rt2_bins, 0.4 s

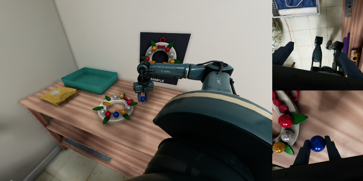R 361 -461 100, -1 1 -100, -51 -86 0, 35. L 362 206 346, 0 0 -100, 0 -100 0, 110. Base. Head -50 35. Camera 86 -68 503, 53 -63 -57, -77 -64 0

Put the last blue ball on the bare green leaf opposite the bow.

0 183 179 128 128 128 128 193 128 128 128 128 128 128 0 128 128 128 128 128
